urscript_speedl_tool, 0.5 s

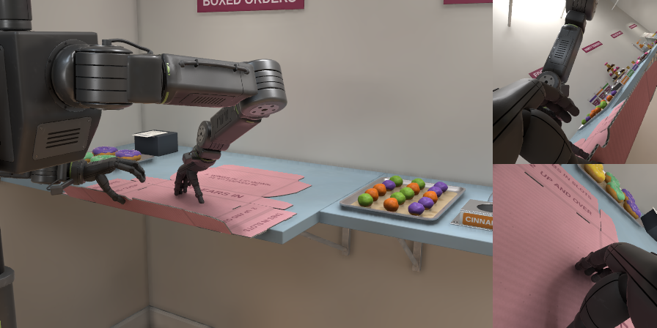R -151 401 1397, -1 100 3, -65 -3 76, 81, tips 7 -9 103, 18 89 104, 1 94 105, -11 90 102, -24 88 86. L -271 343 1264, 74 67 10, -67 74 2, 58, tips 17 -2 104, 17 -73 105, 4 -73 105, -10 -73 102, -23 -75 92. Base. Camera 1262, 0 22 98, 100 0 0

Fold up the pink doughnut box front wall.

speedl(in_tool([-0.002, 0.001, 0.001, 0.00, 0.00, 0.00]), a=5) # right
rq_move(19) # right
set_thumb([0.008, -0.002, 0.000]) # right
set_index([0.000, 0.000, 0.000]) # right
set_middle([0.004, -0.009, 0.001]) # right
set_ring([0.000, 0.000, 0.000]) # right
set_little([0.000, 0.000, 0.000]) # right
speedl(in_tool([-0.021, -0.015, 0.006, -0.57, 0.36, -0.01]), a=5) # left
rq_move(133) # left
set_thumb([-0.005, -0.007, 0.001]) # left
set_index([0.000, 0.000, 0.000]) # left
set_middle([0.000, 0.000, 0.000]) # left
set_ring([0.000, 0.000, 0.000]) # left
set_little([0.000, 0.000, 0.000]) # left
set_base([0.000, 0.000, 0.000])
